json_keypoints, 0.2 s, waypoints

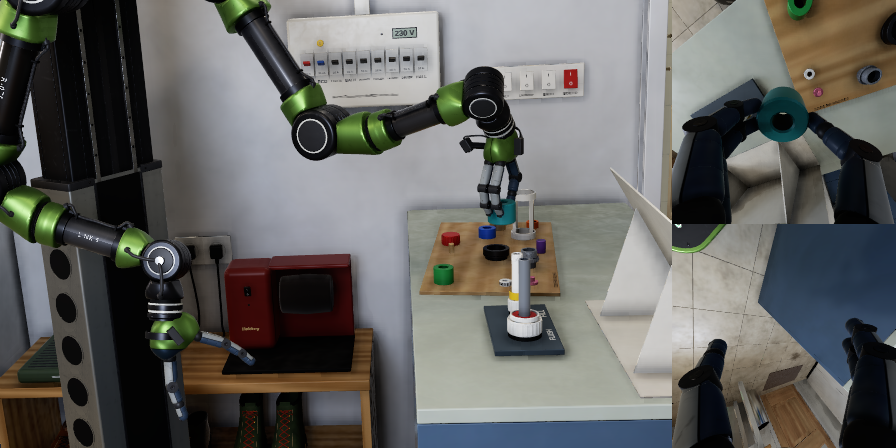R 296 -145 834, 47 28 -83, 42 76 50, 126, tips 0 -75 146, 12 74 147, -12 74 147. L 614 359 1073, 0 0 -100, 5 100 0, 46, tips 0 32 145, 12 -32 146, -12 -31 146. Base. Camera 1333 -1200 1500, -56 79 -26, 82 57 -5
{"right": {"points": [238.7, -179.4, 934.1, 264.8, -200.7, 797.8, 326.3, -89.9, 870.5], "thumb": [0.0, -74.9, 145.6], "index": [11.5, 73.7, 146.7], "middle": [-11.5, 73.7, 146.7]}, "left": {"points": [614.5, 358.5, 1193.4, 615.6, 391.5, 1073.4, 612.3, 325.5, 1073.5], "thumb": [0.0, 31.6, 144.8], "index": [11.5, -31.9, 146.4], "middle": [-11.5, -31.2, 146.2]}, "base": [0.0, 0.0, 0.000]}

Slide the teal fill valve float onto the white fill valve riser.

{"right": {"points": [238.7, -179.2, 934.2, 264.8, -200.5, 797.8, 326.3, -89.7, 870.5], "thumb": [0.0, -74.8, 145.6], "index": [11.5, 73.6, 146.8], "middle": [-11.5, 73.6, 146.7]}, "left": {"points": [666.0, 311.0, 1209.4, 665.1, 336.6, 1089.4, 665.4, 285.4, 1089.4], "thumb": [0.0, 21.4, 142.5], "index": [11.5, -22.1, 144.5], "middle": [-11.5, -22.5, 144.4]}, "base": [0.1, 0.0, 0.000]}
